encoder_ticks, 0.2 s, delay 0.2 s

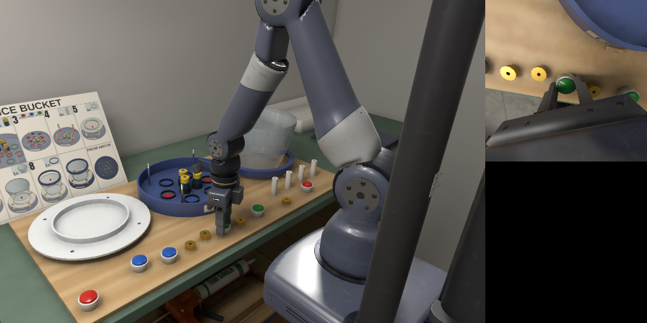R joints -13 38 114 1 28 -17, 381 74 32, -1 0 -100, 49 -87 -1, 36. Torso joints 549. Base. Camera -206 607 583, 64 -64 -42, -69 -72 4
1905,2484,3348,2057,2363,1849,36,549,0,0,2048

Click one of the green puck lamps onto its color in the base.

1909,2456,3346,2057,2393,1846,1,549,0,0,2048
